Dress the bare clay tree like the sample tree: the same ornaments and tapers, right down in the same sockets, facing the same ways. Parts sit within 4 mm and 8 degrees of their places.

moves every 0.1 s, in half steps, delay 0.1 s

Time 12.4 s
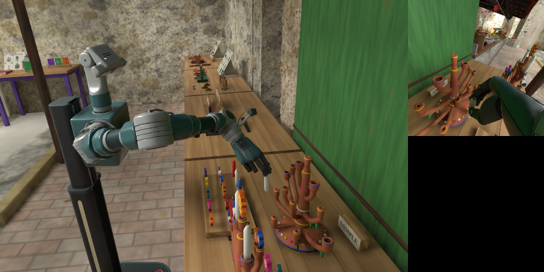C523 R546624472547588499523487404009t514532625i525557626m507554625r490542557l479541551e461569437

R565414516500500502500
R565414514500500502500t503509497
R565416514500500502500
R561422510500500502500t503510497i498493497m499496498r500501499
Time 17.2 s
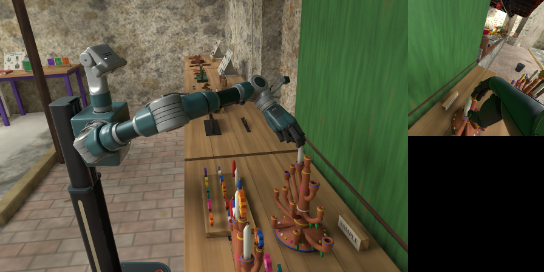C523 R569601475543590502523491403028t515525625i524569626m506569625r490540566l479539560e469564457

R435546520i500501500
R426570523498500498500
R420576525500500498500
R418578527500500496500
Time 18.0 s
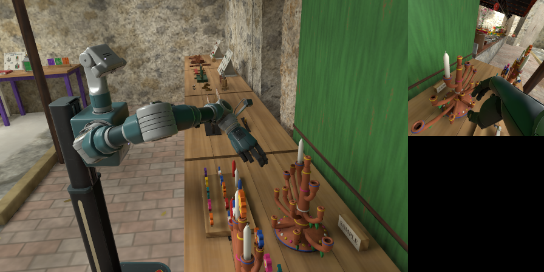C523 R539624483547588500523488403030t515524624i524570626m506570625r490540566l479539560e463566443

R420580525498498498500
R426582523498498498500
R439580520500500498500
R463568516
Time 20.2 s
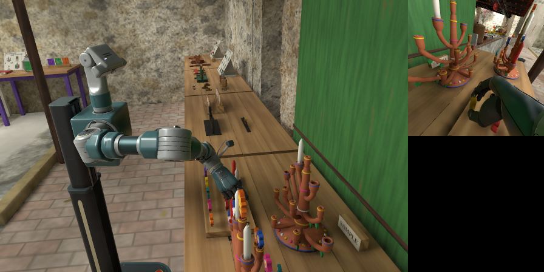C523 R526664489550587499523486404026t515527624i524567626m506568625r489540566l479539560e472586448

Rt500505500i500494500m500496500l500500499
Rt500505500i500494500m500496500
Rt500505500i500494500m500496500
Rt500505500i500494500m500496500
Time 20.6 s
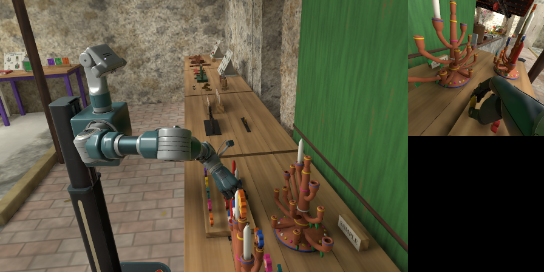C523 R526664489550587499523486404015t515532625i524561626m506563625r490540566l478539560e472585448

Rt500499499i499499499m500496500
Rt500499499i499500499m500495500
Rm500495500
Rm500495500
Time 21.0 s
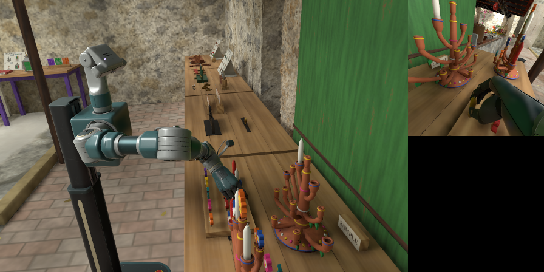C523 R526664489550587499523486404012t514532624i524560626m506558625r490540566l478539559e472585448

Rt501503500i500498500m500500499
Rt501508499i500496499m500499499r500500498l501500499
Rt501508498r500500497l501500497
Rm500498499
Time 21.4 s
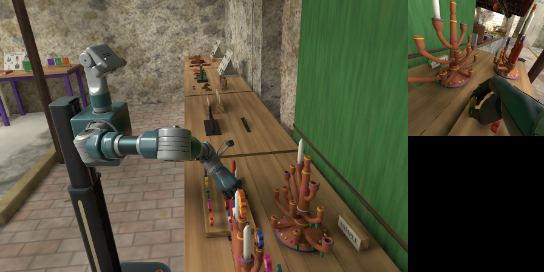C523 R526664489550587499523486404010t515532625i524559626m506556625r490540566l479539559e472585448

Rt500507497i499495498m500497498r500500497l501500497
Rt500508498i499494498m500496498r500500497
Rl500500498
R498496502t501508498m500496499r499500497l500500498
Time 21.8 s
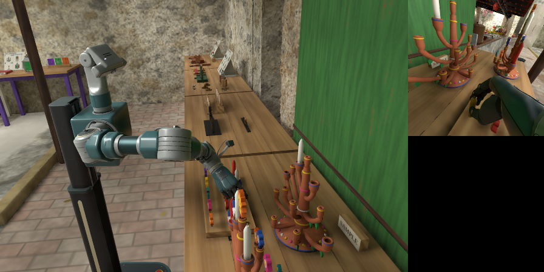C523 R526664489550587499523486404009t514533624i524558625m506556625r491540562l479539555e472585448

R498478502
R500460502r500501497l500501498e492472495
R506448506
R515446513
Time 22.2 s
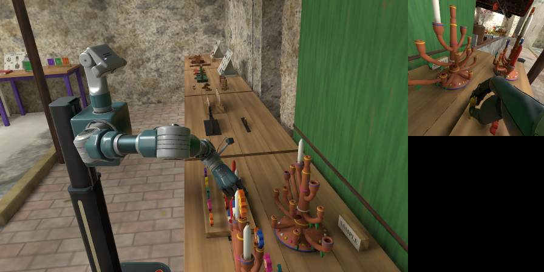C523 R526660489550587499523486404009t514533624i524558625m506556625r490540559l479540553e472583448

R537442522t502508498r499501499l500501499
R556440532500500502500
R567436541
R569434543500502502500t501509498r500501499
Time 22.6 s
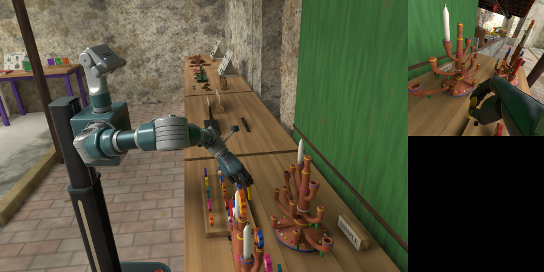C523 R534648493549587499523486404009t515533624i524558625m506556625r490542557l478541552e472577451

R571432543500502504500
R571432541t501510497m500496498r500501499
R574434539502500502500t502511496i498494498m500495497l500501499
R574440537t502512496
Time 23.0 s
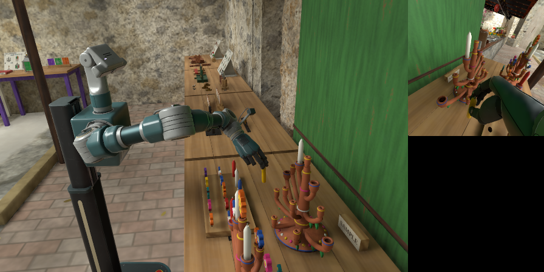C523 R549635501547588499523487403009t515533624i524558625m506556625r490542556l478541551e475573462

R578452531500500502500
R579468521
R562488502
R537502488500500498500
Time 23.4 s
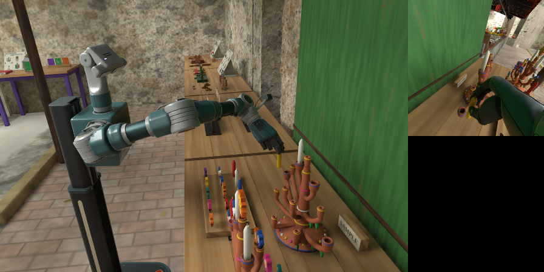C523 R566625507544590499523488403009t515533624i524558625m507556625r490543556l478542551e478574476

R517506485
R505502492t501508498i499495498m499496498
R500502500
Ri499495499
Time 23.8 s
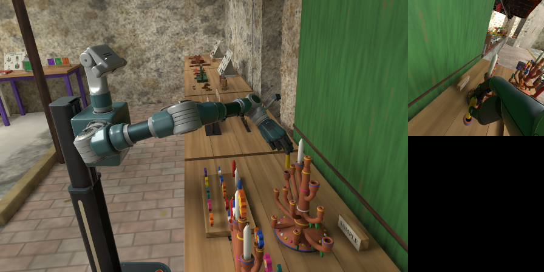C523 R571625505545589499522488403009t515533624i524558625m507556625r490543556l478542551e479576479

Ri499496499m500496499
hold
R496498502
R496496502502500500500
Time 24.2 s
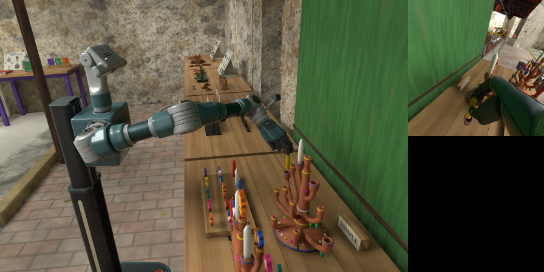C523 R572626505545589499522488403009t515533624i524558626m506555625r490543556l478542551e479577479

R496496502502500502500
R498504502
R498512502
R498518502
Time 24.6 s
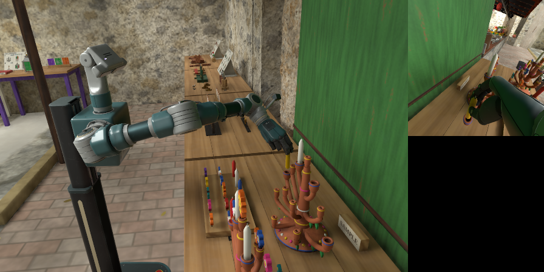C523 R571626505544590500523489403009t515533624i524558626m506555625r490543556l478542551e479577478

R498518502
R496512502
hold
hold
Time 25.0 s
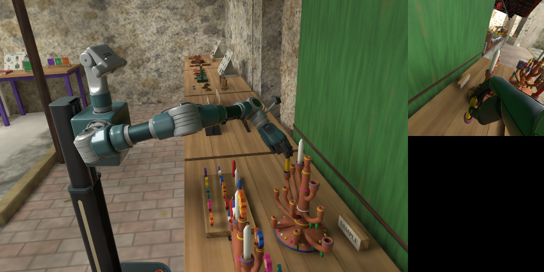C523 R571629505544590500523489403009t515533624i524558626m506555625r490543556l478542551e479578478

R498496502
R498498502
R498504502
R498508502
R498512502
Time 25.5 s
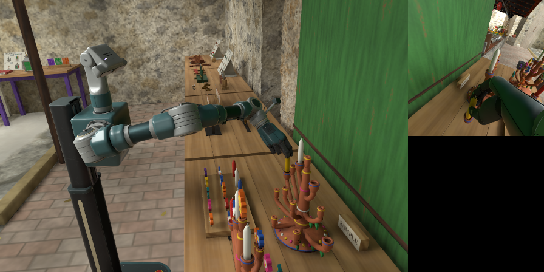C523 R571630505544590500523489403009t515533624i524558626m506555625r490543556l478542551e479578478

R498512502t501506498i500497499m500497498
Rt500502500i500499500m500499500
Rt500499500i500501500m500501500
Rt500499500i500502500
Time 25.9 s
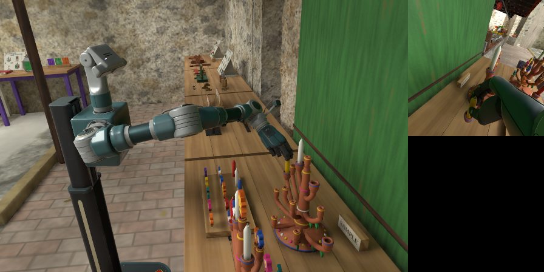C523 R572632505544590500523489403010t515532624i524558626m506556625r490543556l478542551e480580478

Rt500498500i500502500m500502500
Rt500498500i500503500m500503500
Rt500495500i500506500m500507500r500499501l500499501
Rt500494500i500507500m500511500r500497503l501497503
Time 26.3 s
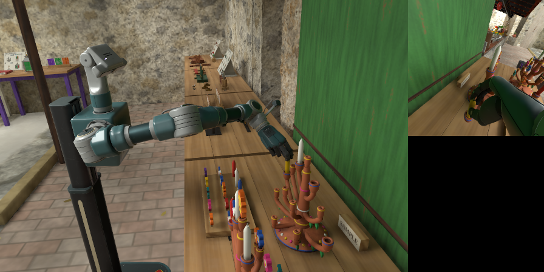C523 R571632505544590500523489403014t514530624i524561626m506558626r490543556l478542551e480580478

Rt501496500r500498506l500499504
Rl501498504
Rm500501500r500500503l501499505
Rr500500502
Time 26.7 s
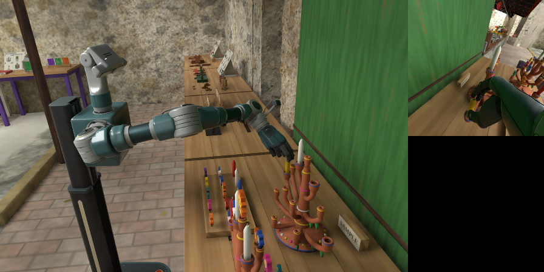C523 R571632505544590500523489403028t515525624i524568626m506568626r490540561l478540555e480580478

Rr500500502
Rr500500502l500500502
Rr500500502
Rr500500502
hold
R496496504
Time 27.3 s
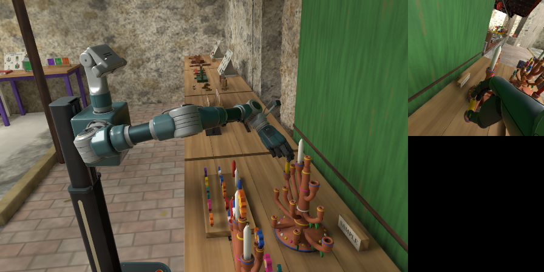C523 R571632505544590500523489403029t515525624i524568626m506569626r490540565l479539560e480580478

R486480503
R476464502
R468454504
R461460511t500499500i500501500m500501500
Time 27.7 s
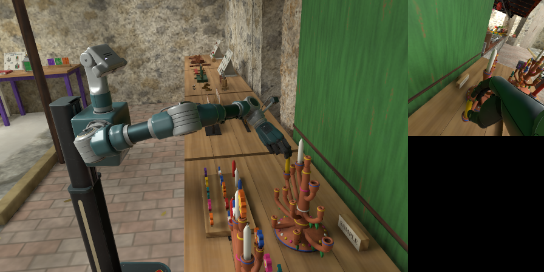C523 R568627505544590500523489403029t515525624i524568626m506569626r490540566l479539560e479577476

R450486533500498500500
R436516552500494502500
R425532567498492502500
R419534571498492502500
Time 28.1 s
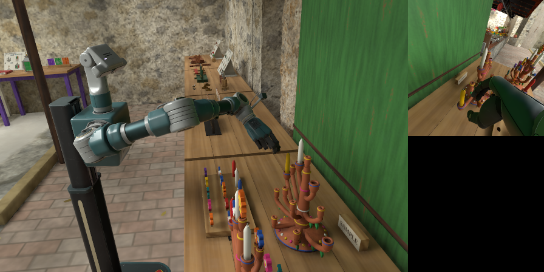C523 R557626512544590501525489404030t515524624i524569626m506569626r490540566l479539560e477572474

R417536573498492502500
R419536571498492502500
R419538571498492502500
R419538573498492502500
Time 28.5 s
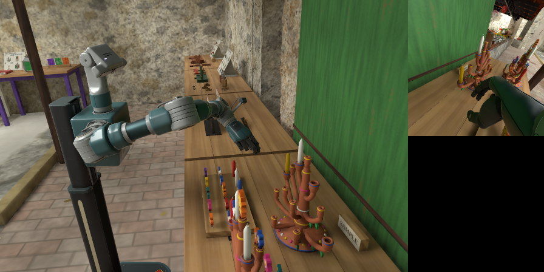C523 R541633527544590502531487406030t515524624i524569626m506569626r490540566l479539560e478572478

R417536573498492500500
R419538571498490500500e509528545
R423544567498490502500e516560537
R434548562500492502500e518588531
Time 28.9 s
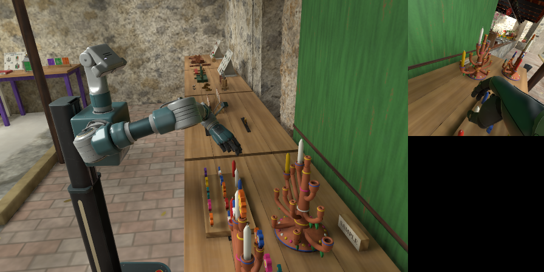C523 R524641542543590504537486408030t515524624i524569626m506569626r490540566l479539560e479575486

R459546543500496502500e513582521
R482540525e507568514
R495526510e504544504
R498512504e502530498
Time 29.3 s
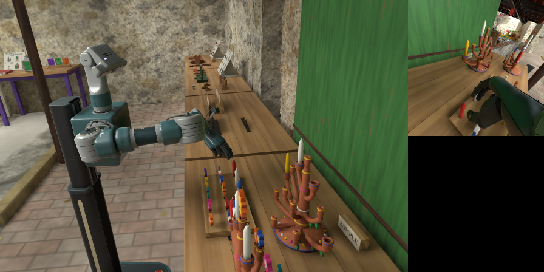C523 R517650550542591504540486409030t515524624i524569626m506569626r490540566l479539560e482591492

hold
hold
R498500500
hold
hold
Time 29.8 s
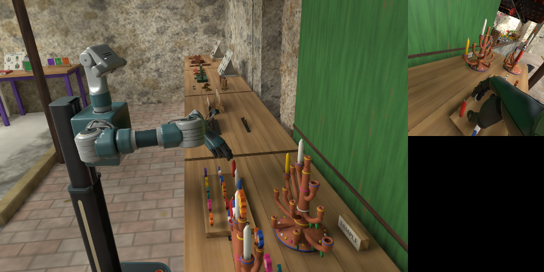C523 R517651550542590505540486409030t515524624i524569626m506569626r490540566l479539560e482595491

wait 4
R508516499e502524494
R520534497500498500500
R524546498e500554498
R522544501t500502500i500498500m500498500e498560500
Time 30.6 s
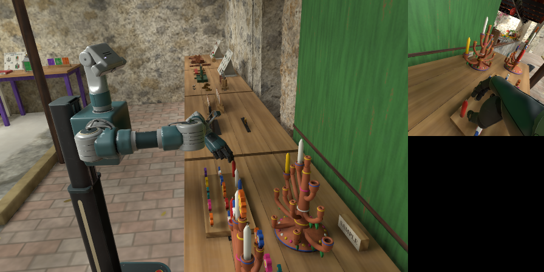C523 R519655549542591505540486409030t515524624i524569626m506569626r490540566l479539560e482599491

R516540503t500505499i499496499m500497499l500500499e496552500
R514530503500500498500t500502500i500499500m500498500l501500500
R506520502
Ri500501500
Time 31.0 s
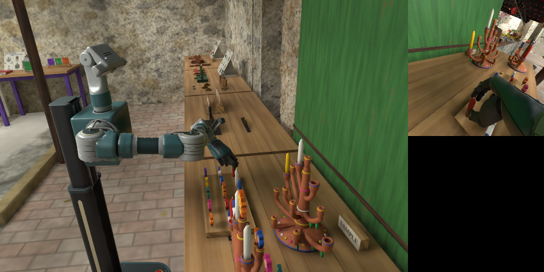C523 R523663550542591505540486409025t515527624i524566625m506567625r490540566l479539559e481608491

hold
Rt500502500i500496500m500497500
Rt500505500i500495500m500495500
Rt500505500i500495500m500494500
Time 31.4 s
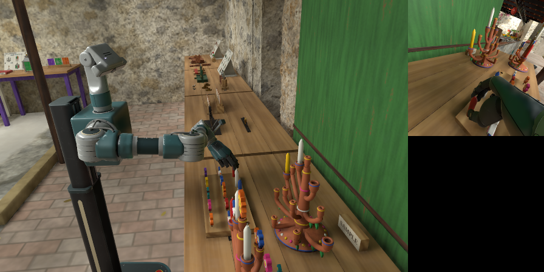C523 R524664550542590505540486409023t515527624i524565626m506565626r490540566l479539560e481609491

Rt500505500i500494500m500494500
Rt500504500i500495500m500494500
Rt500504500i500494500m500494500
Rt500499500i500499500m500494500
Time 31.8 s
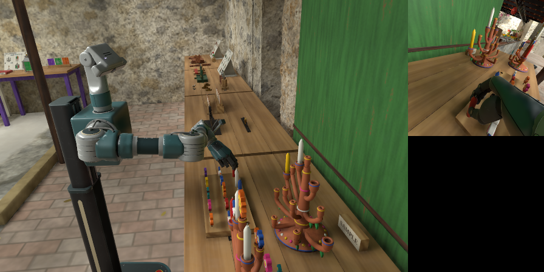C523 R524664550542590505540486409012t515532625i524560626m506558626r490540566l479539560e481609491

Rm500494499
Rt500506499i499496499m500498499
Rt501513497i499494498m500498498r500500498l500501498
Rt500511498i499495499m500500499r500500497l500500497
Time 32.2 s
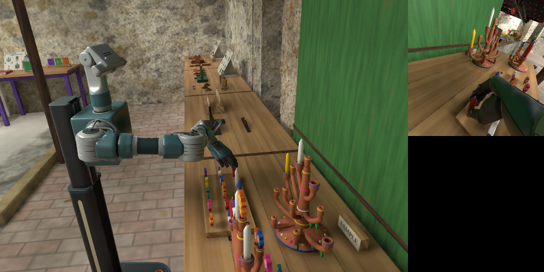C523 R524664550542590505540486409010t515531625i524558626m507555626r490540566l479539560e481609491

Rt500510497i499495498m499497498r500500497
Rt501510497i499494498r500500497l500500497
Rr500500497
Rr500500497l501501498
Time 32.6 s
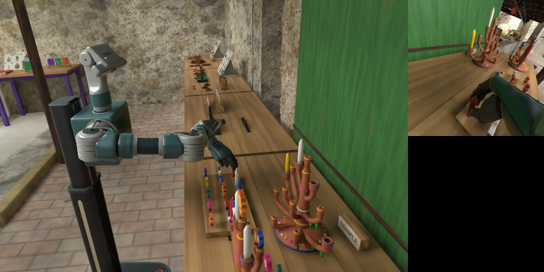C523 R524664550542590505540486409009t515533625i524558626m506555625r490540562l479539556e481609491

R498496500t501510497i498493498r500500497l501501498
R498478500l500501498
R498458500r500501498l500500498
R498442502t501511497i499492497m500496498r500501498l500501498
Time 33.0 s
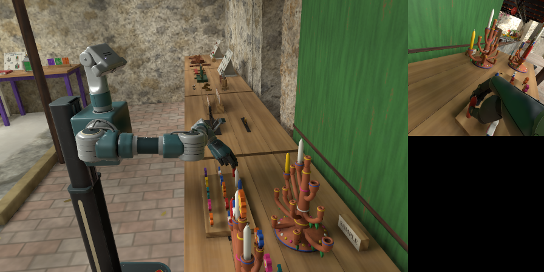C523 R524661550543590505540486409009t515533625i524558626m506555625r490540559l479540553e481608491

R498436500
R501422490r500501499l500501499
R506414474
R516424447t502512496r499501499e497426448
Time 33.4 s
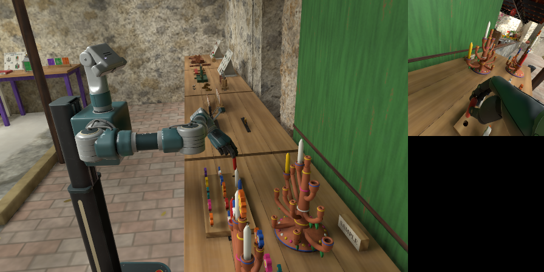C523 R524646548543590505540486410008t514533625i525557626m506555625r490541557l478541551e482600489

R526444418r499501499e491410429
R531462400500500502500e481408417
R531472396t502513496r500501499e478438410
R531478396i498492497e474452414
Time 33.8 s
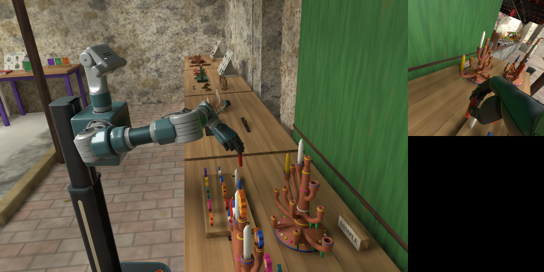C523 R530636531542591505540486410008t515533624i525557626m506555625r490542556l478542551e480583476

R531478396e469458418
R531476396t503513496r500501500e467470420
R529476396500502502500
R529478396
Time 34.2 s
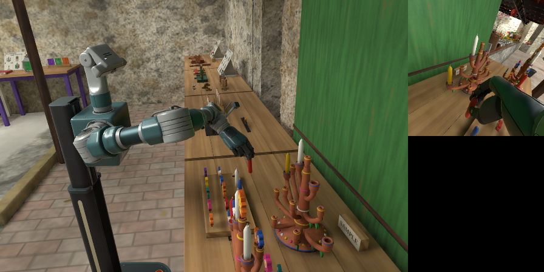C523 R536632509541591505540487410008t515533624i525557626m506555625r490543556l478542551e474574458

R531476396
R531478398
R531476398
R531476398500500500500
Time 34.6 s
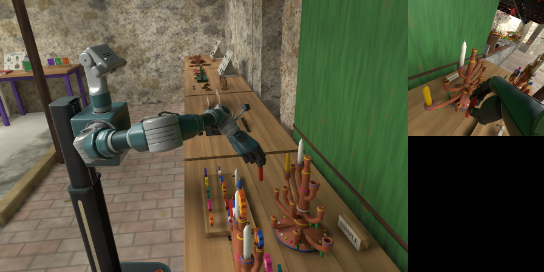C523 R543627487541591505540487409008t515533624i525557626m506555625r490543556l478542551e466573443

R531476396500500502500
R531478396
R531478398
R529476398
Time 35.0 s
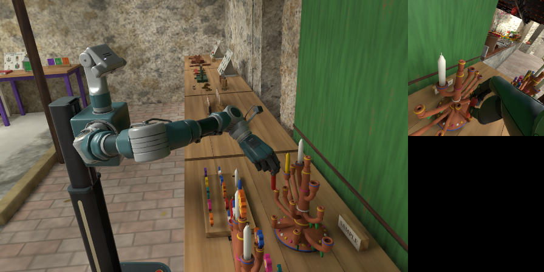C523 R550623464539592506540488409008t515533624i525557626m506555625r490543556l478542551e459574432

R529476398
R529476398
R531476398500502500500
R531476398
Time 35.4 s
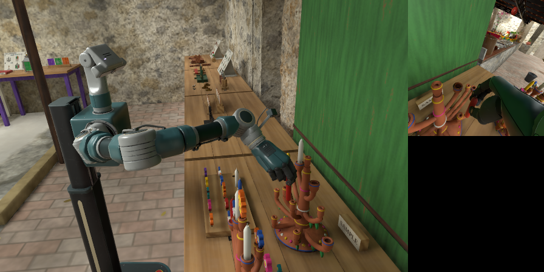C523 R557618442539592506540488409008t515533624i525557626m506555625r490543556l478542551e453576425

R531478398498500500500
R535486400498500500500
R542500407
R554528437
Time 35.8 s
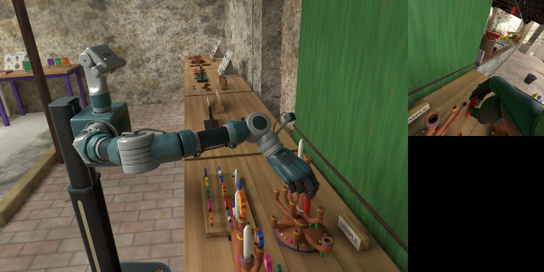C523 R564615421538592505540489409008t515533624i525557626m506555625r490543556l478542551e452578424

R560552468
R549554485498500500500i497491497m500497499
R531538488
R513518493
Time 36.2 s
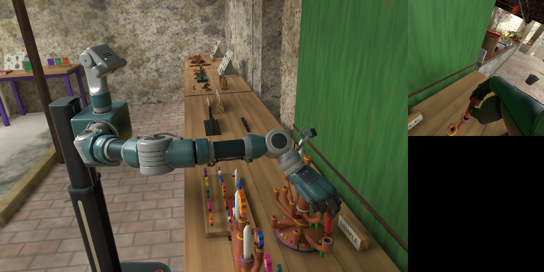C523 R576625412538593505540489409008t515533624i524558626m506555625r490543556l478542551e461584432

R502506498
hold
R498500504
hold
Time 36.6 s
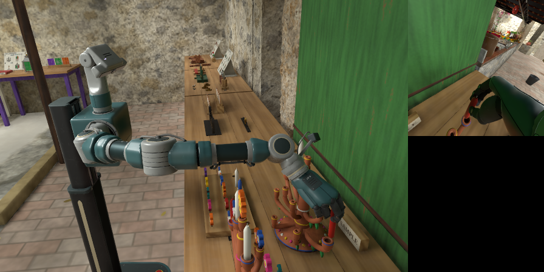C523 R577626411538592505540488409008t515533624i523558626m506555625r490543556l478542551e464586434

hold
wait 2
R496496506
hold
R496496506
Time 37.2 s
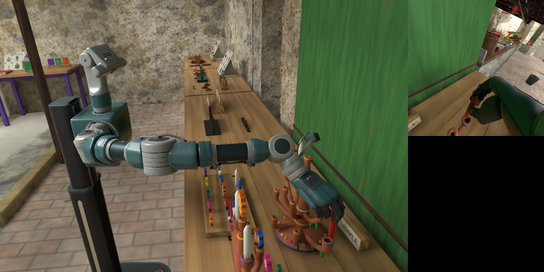C523 R577626411538592505540488409008t515533624i523558626m506555625r490543556l478542551e464586434

hold
hold
hold
R492502503
R490508505498500502500
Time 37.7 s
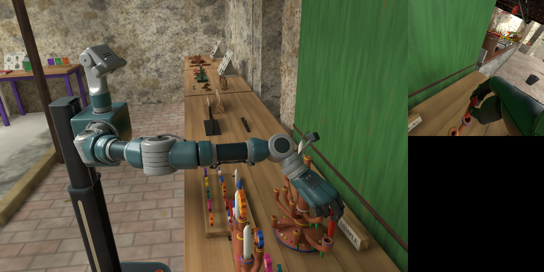C523 R577626412538592505540488409008t515533624i523558626m506555625r490543556l478542551e464586434

R490512505
R496516506
R496518504498500500500
R498518504
